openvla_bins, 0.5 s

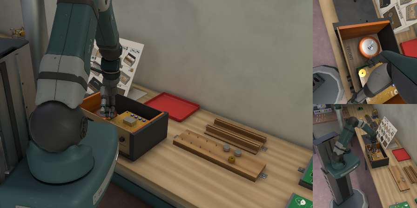R -185 33 1177, -10 98 -14, 5 15 99, 96, tips 15 -12 123, 21 106 124, 4 106 125. Base. Camera 722, 5 -88 -48

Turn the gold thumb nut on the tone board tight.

125 138 109 128 127 128 255 128 128 128 128 128 128 128 128 128 128 128 128
